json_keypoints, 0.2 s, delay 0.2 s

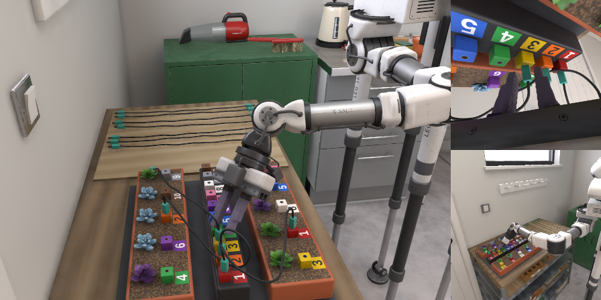R 794 305 102, 56 32 -76, -48 88 1, 24. Base. Camera 1015 884 609, -32 -81 -48, -93 37 -1
{"arm": {"points": [726.5, 267.2, 193.2, 804.5, 286.1, 101.3, 783.4, 324.4, 101.7]}, "base": [0.0, 0.0, 0.000]}

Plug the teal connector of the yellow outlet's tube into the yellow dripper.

{"arm": {"points": [712.8, 247.1, 249.1, 787.8, 270.8, 155.9, 762.5, 306.3, 154.7]}, "base": [0.1, 0.1, 0.000]}
